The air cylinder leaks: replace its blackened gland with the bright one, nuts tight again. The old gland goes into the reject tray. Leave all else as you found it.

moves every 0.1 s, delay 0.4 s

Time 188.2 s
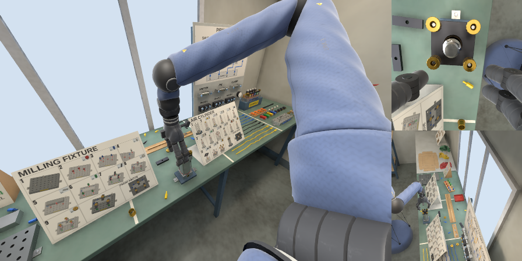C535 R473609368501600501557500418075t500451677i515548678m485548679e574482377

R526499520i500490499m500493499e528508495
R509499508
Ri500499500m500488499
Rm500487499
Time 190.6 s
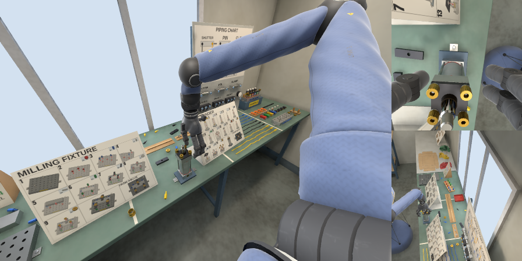C535 R493609373500600501557501418080t500446677i515548678m485548678e594486372

R473499519t500509500e479503508
R501499533t500502500e511509504
R528499533t500499500e537512498
R543499533t500499500e550514494
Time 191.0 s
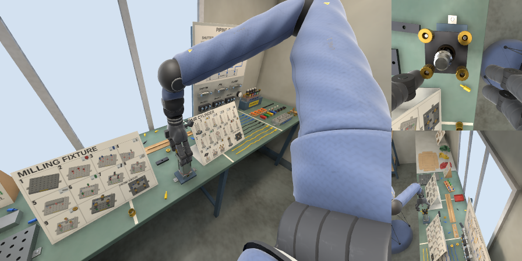C535 R476609364501600501557500418076t500450677i515548678m485548678e575481376

R545499528e548513492
R538499504i500490500e540510491
R526498477i500496500e527504491
R498498464i500499500e497495499
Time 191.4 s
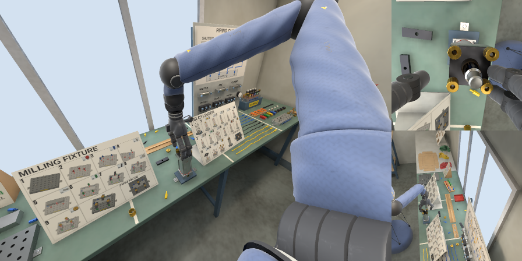C535 R483609378500600499557499418082t500451677i515557678m485554678e586485375

R470498464m500499500e467489507
R454499464e451487510
R454499468t500510500e451490509
R461498493t500505500e463497508
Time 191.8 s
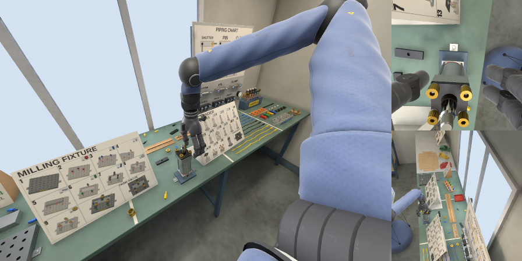C535 R493609373500600501557501418080t500446677i515548678m485548678e594486372

R473499519t500509500e479504507
R500500533t500501500e511510504
R528499534e537512498
R543498533t500499500e550513494
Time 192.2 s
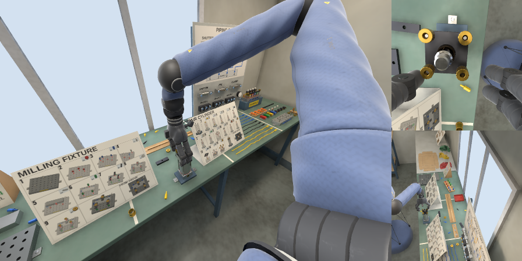C535 R476609364501600501557500418076t500450677i515548678m485548678e575481376

R545499528e548513493
R538499504i500490500m500493500e540509491
R526499476e527503491
R498498463i500499500e497495498
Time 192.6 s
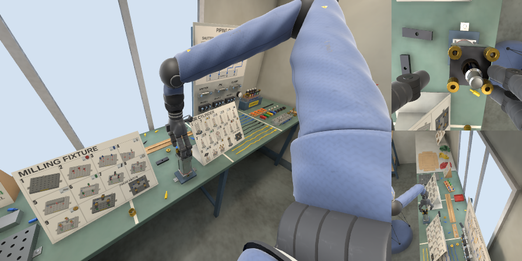C535 R483609378500600499557499418082t500451677i515557678m485554678e585484375

R470497464m500499500e467489506
R454499464e451487510
R454499468t500509500e451490509
R461499493e464497508
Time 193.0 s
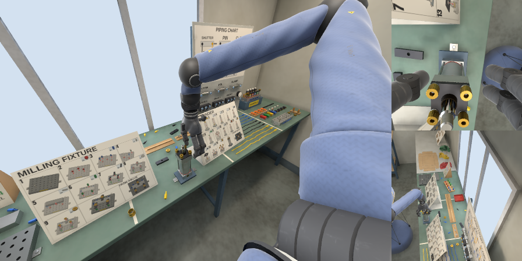C535 R492609373500600501557501418080t500445677i515548678m485548678e594485372

R473499519t500509500e480504507
R501499534t500502500e510510504
R528499534t500499500e537512499
R542499532e549513495
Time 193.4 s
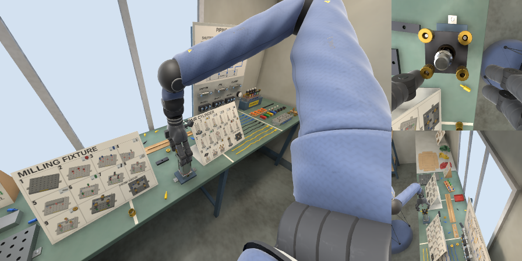C535 R476609364501600501557500418076t500449677i515548678m485548678e575480375

R546499528e548513492
R539499504i500490500m500492500e541509491
R526499476m500494500e528504491
R497498463i500499500e496495498
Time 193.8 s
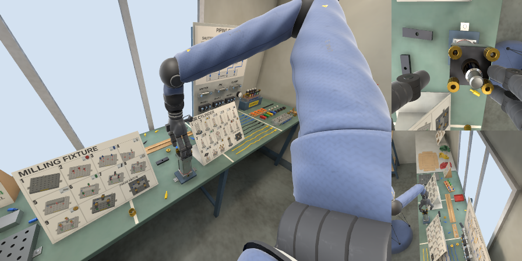C535 R483609378500600499557499418083t500451677i515557678m485554678e585484375

R470498464e467489506
R454498464e451487510
R454499468t500510500e451490509
R461499493t500506500e463497508
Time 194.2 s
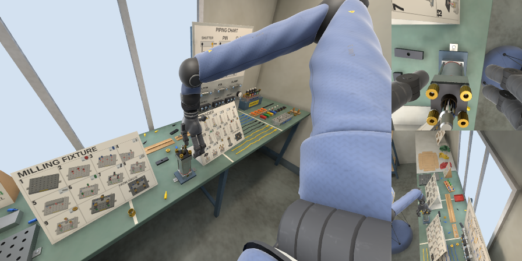C535 R492609373500600501557501418081t500445677i515548678m485548678e594485371

R473499519t500509500e480504508
R501499534t500501500e511509504
R528500534e537512499
R542498533e550513494
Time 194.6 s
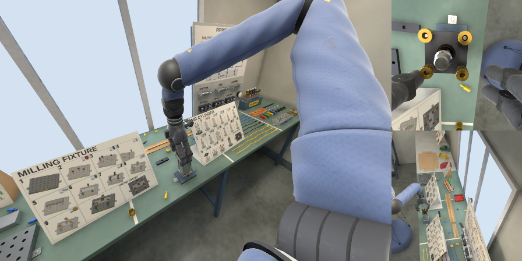C535 R476609364501600501557500418076t500450677i515548678m485548678e575480375

R546499528t500499500e548513492
R538499504i500490499m500493499e540509491
R526499476e527504492
R498498463i500499500e497495498
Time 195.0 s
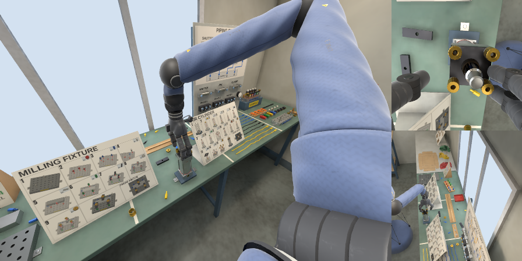C535 R483609378500600499557499418082t500451677i515557678m485554679e585484375

R471497464m500499500e467489506
R454498464e451487510
R454499468t500510499m500501500e451490509
R460499494t500505499e463497508
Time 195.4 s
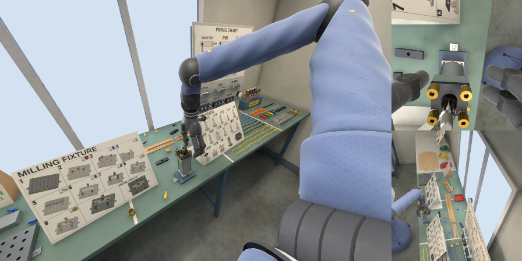C535 R493609373500600501557501418080t500445677i515548678m485548678e594485371

R473499519t500509499e480504507
R501499534t500502500e511510504
R529500534t500500501e537513499
R542498533i500492500e549513495
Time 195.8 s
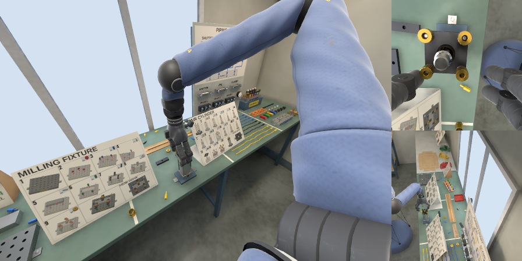C535 R476609364501600501557500418076t500450676i515548678m485548678e575479375

R543499530t500499500m500491500e545512493
R526499520i500490500
R509499508
Ri500499500m500488500
